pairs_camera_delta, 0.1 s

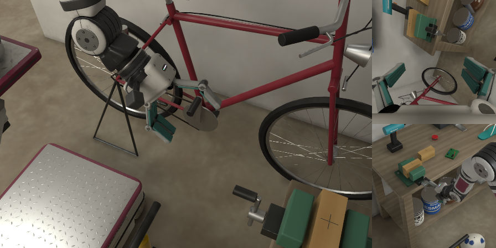R 17 -4 675, 69 64 33, -69 44 58, 120. Camera 1589, 0 -61 -79

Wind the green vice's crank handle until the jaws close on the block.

position x=+15 y=+45 z=+1 rotation rx=-13.0 ry=+5.7 rz=-8.1
